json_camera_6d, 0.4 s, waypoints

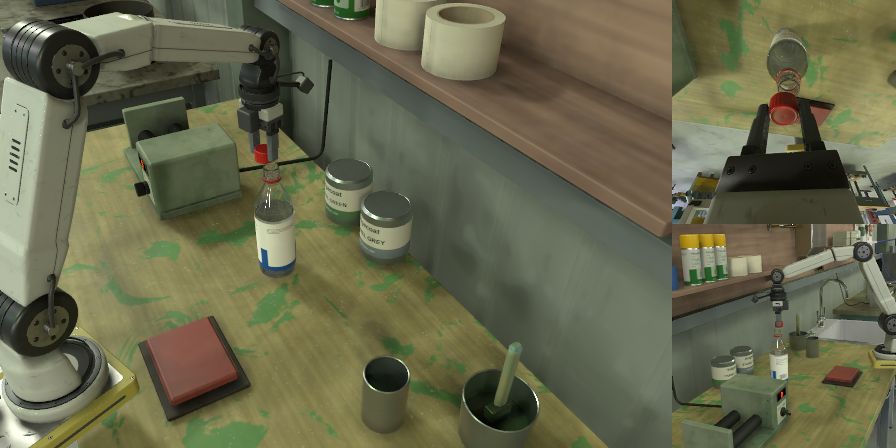R -128 -132 1031, -1 80 61, 77 39 -50, 33. Camera 799, 1 -80 -61
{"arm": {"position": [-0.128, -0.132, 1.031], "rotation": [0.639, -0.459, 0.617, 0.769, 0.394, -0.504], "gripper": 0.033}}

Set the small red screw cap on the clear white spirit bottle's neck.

{"arm": {"position": [-0.118, -0.131, 1.033], "rotation": [0.639, -0.462, 0.615, 0.769, 0.392, -0.505], "gripper": 0.023}}
